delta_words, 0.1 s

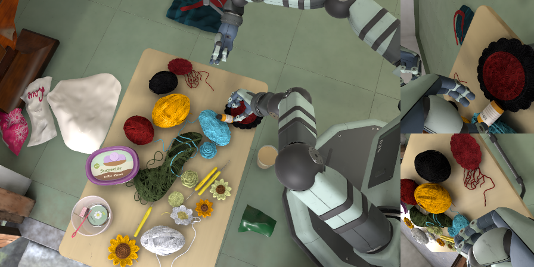R 43 986 551, -29 -15 -95, -7 99 -14, 0, tips 14 38 102, 20 45 106, 5 39 104, -9 35 51. L 103 1063 421, -55 80 -25, 19 -17 -97, 36, tips 12 -15 104, 20 -63 106, 5 -64 105, -8 -34 55. Camera 1424, 0 95 31, 100 0 0

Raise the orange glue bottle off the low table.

R up 1 away 1 tipaway 0t498499501i500498499m501502501r500500500 L down 3 near 1 tipleft 1 close 1t500500500i500500500m500501500r500500500
